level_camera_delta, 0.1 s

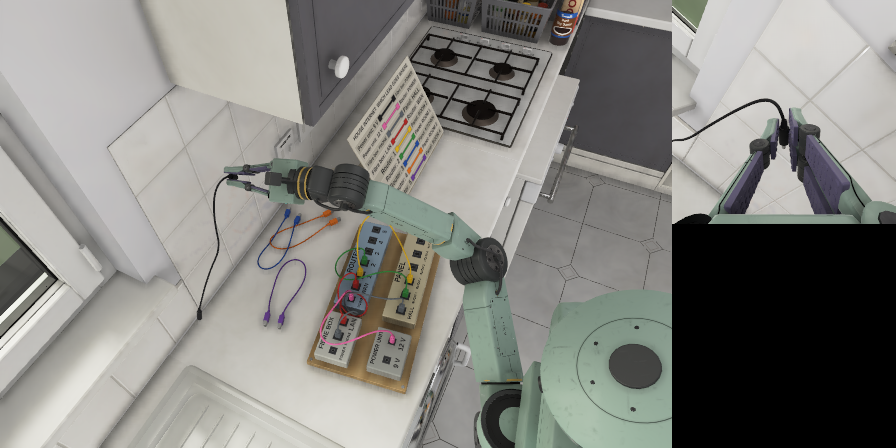R -245 735 703, -93 17 32, 14 -63 76, 11. Base. Camera 1197, -5 79 61, 100 6 0

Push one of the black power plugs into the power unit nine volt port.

R500500500500500500489 B500500500
